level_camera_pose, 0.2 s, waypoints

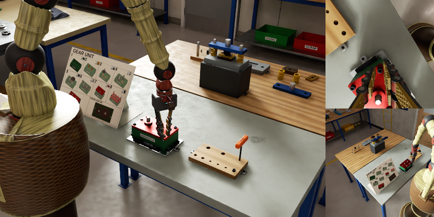R 8 880 1339, 0 100 0, -93 0 -37, 19. Base. Camera 981, 0 50 87, 100 0 0
R502720585500600500407500463019 B500500500

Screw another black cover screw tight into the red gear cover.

R502720585501600501439501421019
